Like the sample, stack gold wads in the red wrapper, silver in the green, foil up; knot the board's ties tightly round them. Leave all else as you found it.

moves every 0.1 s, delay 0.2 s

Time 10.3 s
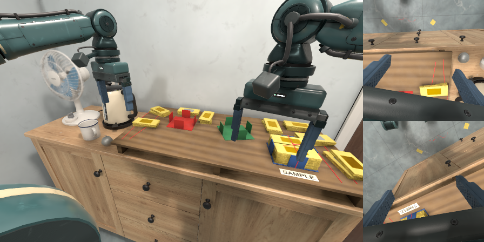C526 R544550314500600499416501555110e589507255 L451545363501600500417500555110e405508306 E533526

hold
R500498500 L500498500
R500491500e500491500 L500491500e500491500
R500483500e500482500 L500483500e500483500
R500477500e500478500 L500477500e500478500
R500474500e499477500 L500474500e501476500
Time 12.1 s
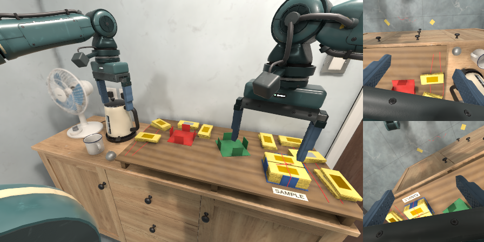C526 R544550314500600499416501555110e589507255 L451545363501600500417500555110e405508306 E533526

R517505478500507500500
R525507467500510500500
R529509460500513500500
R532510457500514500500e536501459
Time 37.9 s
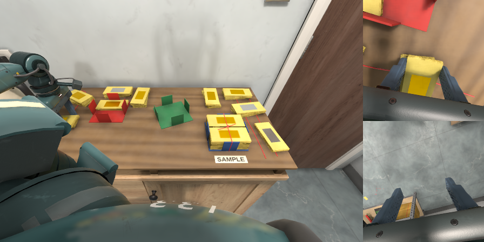C545 R614565218501600500509500600076e610544150 L398602350500600499506499400057e380548277 E535545

L501476501500500499497
L507467502500500499497e501501506
L515463505500501499497e501495510
L530472509501501497497e502487516
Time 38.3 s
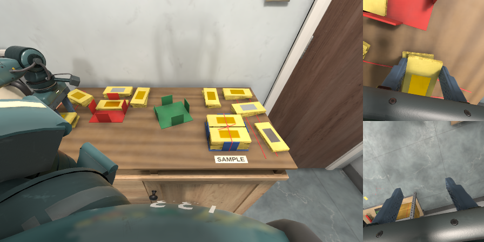C545 R614565217501600500509500600076e610544150 L398599350500600499506499400056e380547277 E535545

L543485512500502496500e504491522
L549494514500502496497e506498526
L550498515501502495500
L550502514501502495500
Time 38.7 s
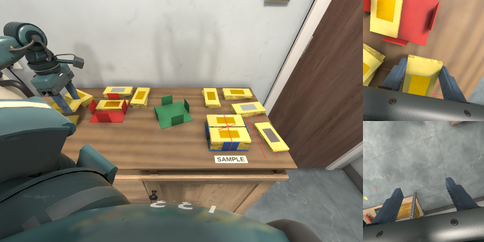C545 R614565218501600500509500600076e610544150 L407586353504600500505500400055e381544284 E535545

L548505513500502495500
L540506511500501496500
L529505508500501497500
L515503504
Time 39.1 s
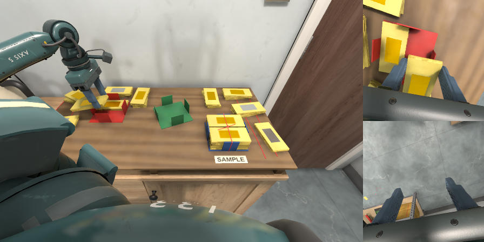C545 R614566218501600500509500600076e610544150 L432586359511599500501500400055e386543297 E535545

L505501502
hold
hold
L499506499501500500500
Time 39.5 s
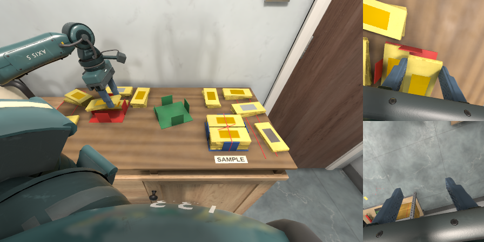C545 R614566217501600500509500600076e610544150 L440587362514599500500500400055e388542302 E535545

L499511498
L498511498
L498509499
L498512499
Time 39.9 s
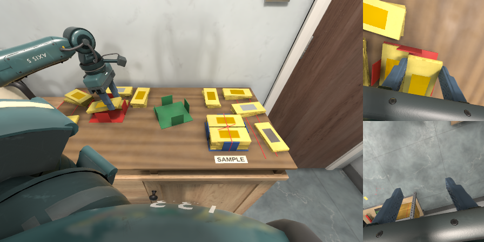C545 R614566218501600500509500600076e610544150 L440590361514599501500501400055e387542301 E535545

L499516499500500501500
L500518499500500502500
L501518500500500503500
L500516500500500505500
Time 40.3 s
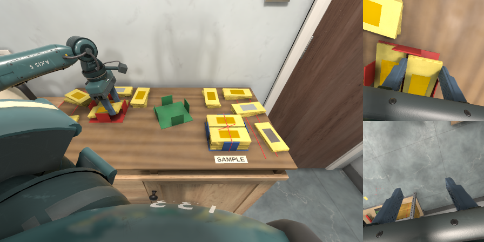C545 R614566218501600500509500600076e610544150 L439596361513599501500501400055e387542300 E535545

L500512500501500506500
L500508500501500504500
L500504500500500501511
hold
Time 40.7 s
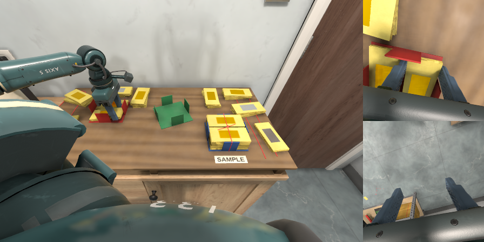C545 R614566218501600500509500600076e610544150 L439602361507600501500501400055e388541302 E535545

hold
L500500500
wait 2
L500489500
L499476500500499500510
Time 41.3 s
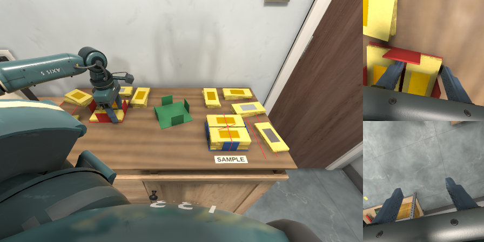C545 R614566218501600500509500600076e610544150 L439603361506600501500501400066e388541303 E535545

L493466498e499504494
L484465496499499501500e496505492
L470475492499499502500
L458487488499499502500
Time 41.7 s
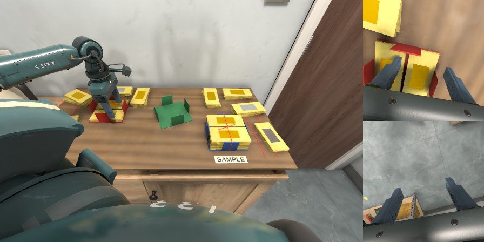C545 R614566217501600500509500600076e610544150 L438594360506600502501501400076e388542301 E535545

L452495486500498502500
L451500487500498502500
L452504487499498502500e492506470
L454507487499498502500
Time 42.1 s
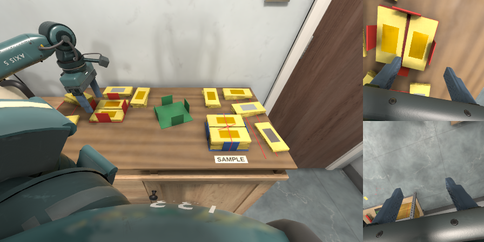C545 R615565218501600500509500600076e610544150 L422586356503600501503501400076e383543291 E535545

L462508490499498502500
L470506492
L485503496
hold
